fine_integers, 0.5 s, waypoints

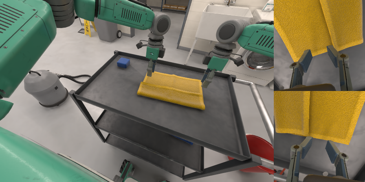R 589 -113 884, -15 0 -99, 99 0 -15, 32. L 565 143 886, -14 0 -99, -99 0 14, 36. Base. Head 23 47. Camera 118 31 1243, 62 26 -74, 39 -92 0
58947,-11292,88444,-21395,-21459,1615,3213,56522,14334,88643,21429,-21466,-1484,3550,0,0,0,4014,8286

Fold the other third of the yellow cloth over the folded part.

63788,-12136,88883,-22148,-22202,100,3210,61279,13799,88998,22181,-22224,-14,3250,0,-6,-2,4014,8288
